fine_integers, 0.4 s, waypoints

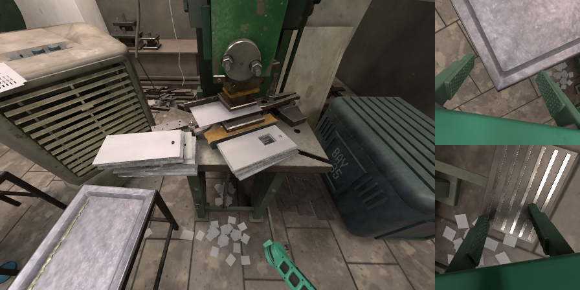R 147 -390 165, 0 -30 -95, -96 27 -9, 64. L 449 322 709, 34 0 -94, 0 -100 0, 104. Base. Head -47 47. Camera 254 -57 1229, 46 -50 -73, -73 -68 0
14691,-39045,16521,17559,-23521,3654,6402,44936,32237,70872,-30939,33,-5401,10400,0,0,0,-8254,8207

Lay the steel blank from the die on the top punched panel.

15967,-39174,24732,19736,-20360,5297,5453,44917,32061,70847,-30951,32,-5408,10400,-9,-14,-3,-8251,8208
